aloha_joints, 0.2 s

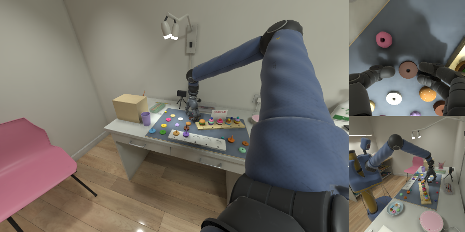R joints -36 126 12 95 -58 26 -52, 699 -672 14, 0 0 -100, -98 18 0, 48, tips 0 -36 158, 15 34 160, -15 34 160. Torso joints 446. Base. Head -37 31. Camera 127 -62 535, 68 -52 -52, -60 -80 0
[-0.621, 2.205, 0.205, 1.662, -1.012, 0.448, -0.901, 0.32, 0.000, -0.036, 0.158, 0.015, 0.034, 0.160, -0.015, 0.034, 0.160, 0.446, 0.000, 0.000, 0.000, -0.650, 0.540]

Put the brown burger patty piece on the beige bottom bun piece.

[-0.623, 2.202, 0.206, 1.664, -1.008, 0.442, -0.899, 0.31, 0.000, -0.037, 0.158, 0.015, 0.034, 0.160, -0.015, 0.034, 0.160, 0.446, 0.000, 0.000, 0.000, -0.647, 0.542]
